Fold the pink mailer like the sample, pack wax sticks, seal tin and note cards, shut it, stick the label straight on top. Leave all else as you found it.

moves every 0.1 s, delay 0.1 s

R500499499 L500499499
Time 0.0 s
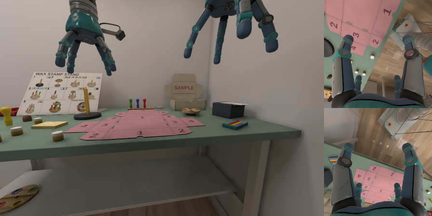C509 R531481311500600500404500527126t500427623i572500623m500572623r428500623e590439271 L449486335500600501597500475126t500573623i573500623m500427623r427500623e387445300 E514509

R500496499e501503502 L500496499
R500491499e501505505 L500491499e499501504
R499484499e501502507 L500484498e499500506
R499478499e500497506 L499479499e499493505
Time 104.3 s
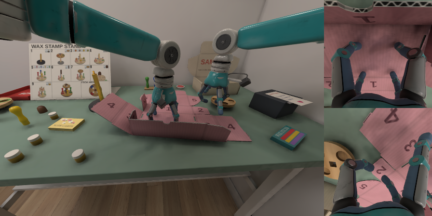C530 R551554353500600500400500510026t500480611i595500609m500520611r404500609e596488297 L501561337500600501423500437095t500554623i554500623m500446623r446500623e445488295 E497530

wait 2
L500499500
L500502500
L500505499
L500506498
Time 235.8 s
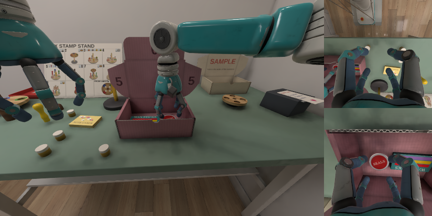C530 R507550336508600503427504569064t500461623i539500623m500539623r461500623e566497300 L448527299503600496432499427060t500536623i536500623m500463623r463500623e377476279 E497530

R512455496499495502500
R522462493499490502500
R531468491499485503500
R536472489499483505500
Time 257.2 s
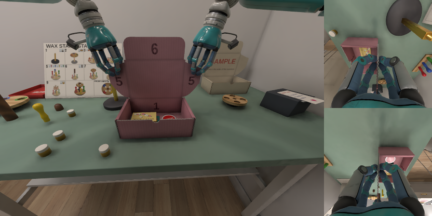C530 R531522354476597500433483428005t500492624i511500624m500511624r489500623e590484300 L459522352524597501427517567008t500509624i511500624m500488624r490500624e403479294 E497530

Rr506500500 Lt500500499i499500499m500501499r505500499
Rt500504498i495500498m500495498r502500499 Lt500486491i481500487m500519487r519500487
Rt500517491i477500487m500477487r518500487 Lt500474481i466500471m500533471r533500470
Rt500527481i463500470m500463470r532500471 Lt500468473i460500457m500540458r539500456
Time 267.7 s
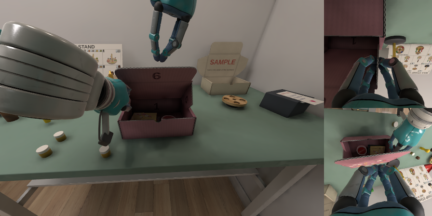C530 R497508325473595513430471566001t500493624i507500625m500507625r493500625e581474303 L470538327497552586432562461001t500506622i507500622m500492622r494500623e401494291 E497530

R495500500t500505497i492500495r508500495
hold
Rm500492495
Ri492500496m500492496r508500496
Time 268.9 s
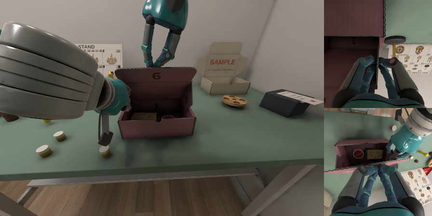C530 R495513322472595512429471564001t500493623i507500624m500507624r493500624e579477303 L470538327497552586432561461001t500506622i507500622m500492622r494500623e401494291 E497530

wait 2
Lt500485491i477501484m500523484r526501480
Rm500493496 Lt500499500i499500500m500501500r501500500
Lt500501500i501500500m500499500r499500500
Rt500504498 Lt500502500i502500500m500497500r497500500
Lt500503499i503500499m500497499r497500499
Rr506500496 Lt500508499i507500499m500493499r491500499
Lt500509500i508500500m500492500r490500500
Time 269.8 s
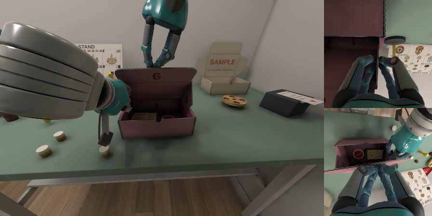C530 R495513322472595512429471564001t500493623i507500624m500507624r493500624e579477303 L470538327497552585432561460007t500509623i510500623m500489623r490500623e401494291 E497530

Li507500500r493500500
Ri494500496 Lt500502501i503500501m500498501r497500501
hold
Rm500494496
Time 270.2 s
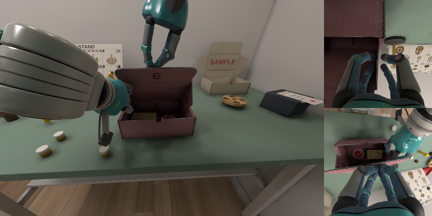C530 R495513322472595512429471564001t500493623i507500624m500507624r493500623e579477303 L469538327497552585432561460022t500517623i518500623m500482623r482500623e401494290 E497530

Lr501500500
L500497496
L499495490
Rr506500497 L499492484
Rt500503498m500494497 L499490481
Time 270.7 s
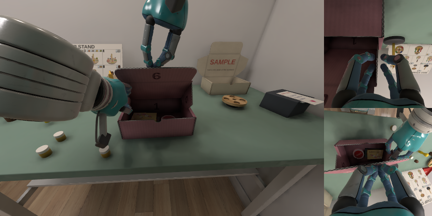C530 R495513322472595512429471564001t500493623i507500623m500507623r493500623e579477303 L469537325497552585432561460021t500517623i518500623m500483623r483500623e401494290 E497530

L500491480
L500492482
L500494488
Ri494500497 L500496494
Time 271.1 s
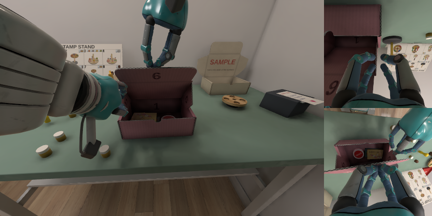C530 R495513322472595512429471564001t500493623i507500623m500507623r493500623e579477303 L469533317497552585432561460021t500517623i518500623m500483623r483500623e401495290 E497530

L500498498
hold
hold
L495498499497500500500t500508500i508500500m500492500r492500500
L490498499492500500500t500517500i516500500m500484500r483500500
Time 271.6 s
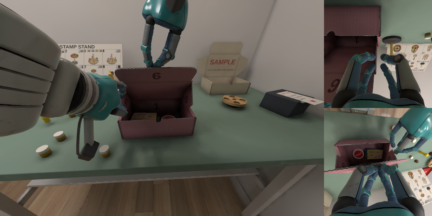C530 R495513322472595512429471564001t500493623i507500623m500507623r493500623e579477303 L469533316497552585432561460022t500517623i518500623m500482623r483500623e402495290 E497530

Rr505500497 L485498498488500499500t500523500i523500500m500476500r476500500
L481497498485500499500t500522500i523500500m500477500r477500500
L479497498483501498500
Ri495500497 L478497498482501498500
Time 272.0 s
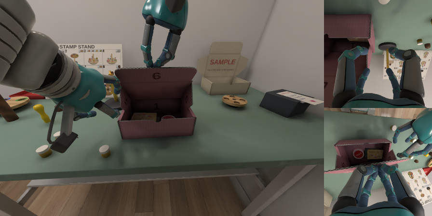C530 R495513322472595512429471564001t500493623i507500623m500507623r493500623e579477303 L463533316497566575432554451064t500540624i538500624m500462623r462500624e393491288 E497530

L479497501482501499500
R500499498 L482496506482500499500
R501504494t500499500i501500500m500501500r499500500 L488497515483500499500
R501509489501499500500t500501500i499500500m500499500r501500500 L492497525483500500500
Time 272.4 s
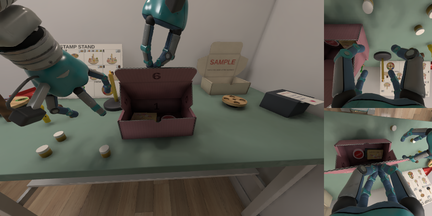C530 R495513322472595512429471564001t500493623i507500623m500507623r493500623e579477303 L453533317499585552433538437079t500546624i546500623m500454623r454500623e382484282 E497530

R501514485i499500500m500499500r501500500 L494498530482500500500
R501517483t500501500 L497497532482499500500
R501519483t500502500r502500499 L500498532484499500500
R501520485 L504497533487500500500
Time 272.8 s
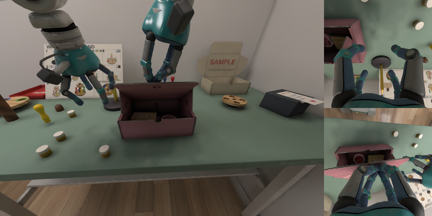C530 R495519316472595512428471563002t500493623i508500624m500509624r492500624e581481302 L451532329499595531433522429079t500546624i546500623m500454623r454500623e385480284 E497530

R501522486t500503496i493500494m500493494r507500494 L513498535491500499500
R501522487t500515488i476500480m500476480r524500480 L522499537496500499500
R501522488t500519484i472500474m500471474r528500474 L528500537499500499500
R500522489t500511492i481500486m500481486r519500486 L531500535500500499500
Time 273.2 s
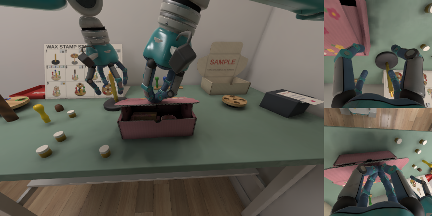C530 R496530310472595512428471563000t500494621i506500621m500506621r494500621e582487301 L459532346500599516433512427079t500546624i546500623m500454623r454500623e398480292 E497530

R500523491t500504497i491500494m500491494r509500494 L536502528501500499500
R501523493t500505497i489500494m500489494r511500494 L540504521
R501520494t500517488i473500478m500473478r527500478 L544506515
R500516495t500527477i462500460m500463460r537500460 L544507510501499501500
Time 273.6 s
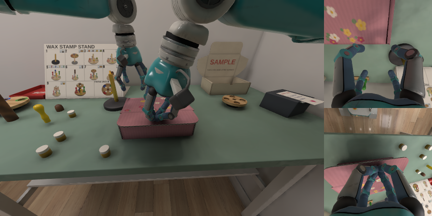C530 R496540307472595512428471563000t500494620i507500621m500506621r493500621e583493300 L475534357501599516433513427079t500546624i546500623m500454623r454500623e420481297 E497530

R500509497m500463460r537500461 L535511506
Rt500526478m500463461r537500461 L523513504501500501500
Ri463500461 L511512501
Rr538500461 L503509500
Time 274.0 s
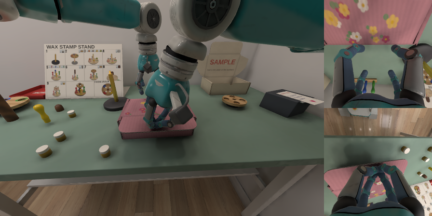C530 R496544306472595512428471563000t500496620i505500621m500505621r494500621e583496299 L489539360500599517433512427079t500546624i546500623m500454623r454500623e440483297 E497530

Ri462500460m500463461 L499505500
Rt500526478
Rm500462461
Rm500463460
Rt500521482i467500468m500468469r533500469
Rt500516488i473500478m500474478r526500479 L499501499500499500500
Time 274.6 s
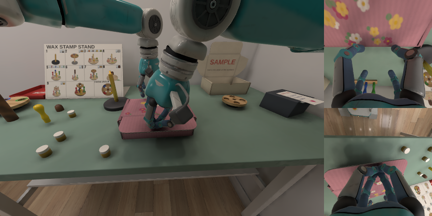C530 R496544306472595512428471563000t500496620i505500622m500505621r494500621e583496299 L489541360500598517433513427079t500546624i546500623m500454623r454500623e441484297 E497530

Rt500510493i481500487m500482487r519500487 L499503498
Rt500504497i490500494m500491494r509500495 L499504498500498499500
Rt500499500i498500499m500498499r501500500 L499503498
Rt500511493i481500487m500481487r518500488
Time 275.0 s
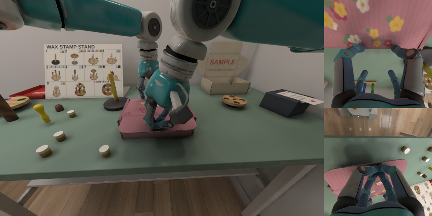C530 R496544306472595512428471563000t500494621i507500622m500506622r494500622e583496299 L488543360500599517435513425079t500546623i546500623m500454623r454500623e440485297 E497530

Rt500522483i467500470m500467470r532500471
Rt500528476i462500458m500462458r538500459 Lt500501500
Ri462500459
Rt500526477m500463459 L500501499
Rm500463460 L500503499
Rt500526478i462500459r538500460 L500506499t500501500
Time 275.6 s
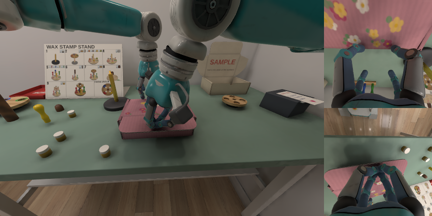C530 R496544306472595512428471563000t500496620i505500622m500505621r494500621e583496299 L488543360500599517435513425079t500546623i546500623m500454623r454500623e440485297 E497530

L500507499
Rt500524480i464500463m500465464r536500464 L500508499t500502500
Rt500518486i470500473m500470474r530500474
Rt500513491i477500483m500477483r523500483 L500508499
